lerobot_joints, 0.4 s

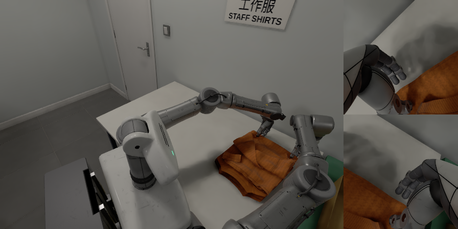R joints 87 24 -68 43 79 -82 34, 817 -119 70, -42 -1 -91, 90 3 -42, 41, tips 14 22 134, 25 79 136, 7 79 135, -11 80 131. L joints 98 21 -100 45 107 -69 46, 806 66 64, -42 -4 -91, -90 -7 42, 41, tips 14 -22 134, 25 -79 136, 6 -79 136, -11 -79 131. Torso joints 588. Base. Camera -4 -257 792, 40 67 -63, 85 -53 -2
{"right_j1.pos": 86.6, "right_j2.pos": 23.7, "right_j3.pos": -68.2, "right_j4.pos": 43.0, "right_j5.pos": 79.3, "right_j6.pos": -81.8, "right_j7.pos": 34.4, "right_grip.pos": 39, "right_thumb_x.pos": 13.9, "right_thumb_y.pos": 22.1, "right_thumb_z.pos": 134.2, "right_index_x.pos": 24.7, "right_index_y.pos": 79.1, "right_index_z.pos": 135.8, "right_middle_x.pos": 6.6, "right_middle_y.pos": 78.8, "right_middle_z.pos": 135.1, "right_ring_x.pos": -11.5, "right_ring_y.pos": 79.9, "right_ring_z.pos": 131.2, "left_j1.pos": 98.2, "left_j2.pos": 21.4, "left_j3.pos": -100.4, "left_j4.pos": 45.2, "left_j5.pos": 107.3, "left_j6.pos": -68.8, "left_j7.pos": 45.7, "left_grip.pos": 39, "left_thumb_x.pos": 13.8, "left_thumb_y.pos": -21.9, "left_thumb_z.pos": 134.4, "left_index_x.pos": 24.9, "left_index_y.pos": -78.7, "left_index_z.pos": 135.6, "left_middle_x.pos": 6.1, "left_middle_y.pos": -79.0, "left_middle_z.pos": 135.5, "left_ring_x.pos": -11.4, "left_ring_y.pos": -79.4, "left_ring_z.pos": 131.2, "t1.pos": 587.5, "forward.pos": 0.0, "left.pos": 0.0, "turn_left.pos": 0.0}

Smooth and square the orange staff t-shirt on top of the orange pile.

{"right_j1.pos": 86.9, "right_j2.pos": 23.2, "right_j3.pos": -68.2, "right_j4.pos": 41.7, "right_j5.pos": 79.4, "right_j6.pos": -81.7, "right_j7.pos": 33.7, "right_grip.pos": 39, "right_thumb_x.pos": 14.1, "right_thumb_y.pos": 21.4, "right_thumb_z.pos": 134.1, "right_index_x.pos": 24.7, "right_index_y.pos": 79.6, "right_index_z.pos": 135.6, "right_middle_x.pos": 6.6, "right_middle_y.pos": 79.1, "right_middle_z.pos": 135.2, "right_ring_x.pos": -11.5, "right_ring_y.pos": 80.0, "right_ring_z.pos": 131.2, "left_j1.pos": 98.1, "left_j2.pos": 20.8, "left_j3.pos": -100.1, "left_j4.pos": 43.7, "left_j5.pos": 107.3, "left_j6.pos": -69.4, "left_j7.pos": 44.8, "left_grip.pos": 39, "left_thumb_x.pos": 13.7, "left_thumb_y.pos": -22.4, "left_thumb_z.pos": 134.3, "left_index_x.pos": 24.6, "left_index_y.pos": -78.9, "left_index_z.pos": 135.6, "left_middle_x.pos": 6.2, "left_middle_y.pos": -79.3, "left_middle_z.pos": 135.1, "left_ring_x.pos": -11.4, "left_ring_y.pos": -79.4, "left_ring_z.pos": 131.1, "t1.pos": 587.5, "forward.pos": 0.1, "left.pos": 0.0, "turn_left.pos": 0.0}
